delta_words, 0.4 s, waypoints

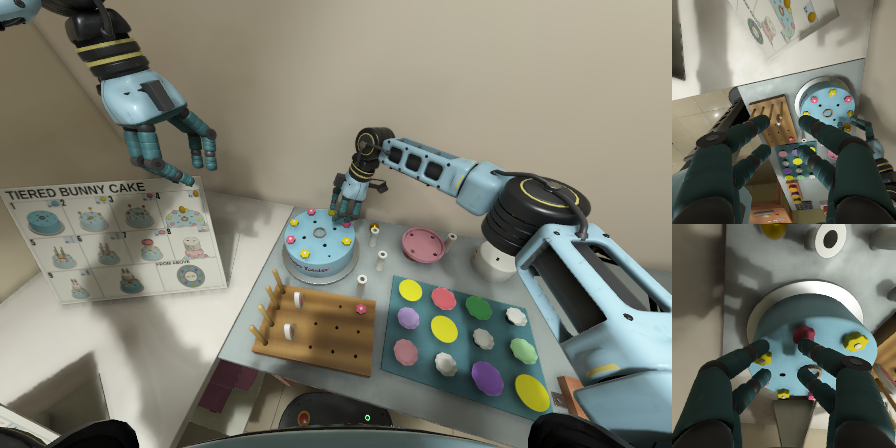R 12 460 447, -34 94 -5, 13 0 -99, 29, tips 18 -22 131, 19 22 131, -19 23 131, -19 -22 131. L -236 216 309, 16 98 -8, 45 0 90, 29, tips 19 23 131, 19 -22 131, -19 -22 131, -19 23 131. Base. Camera 578, 0 75 66, 100 0 0

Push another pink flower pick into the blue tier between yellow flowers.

R up 13 tipaway 0 open 1t500501500i500500501m500500500r500500500 L away 1 open 1t500500500i500500501m500500501r500500500 B500500500
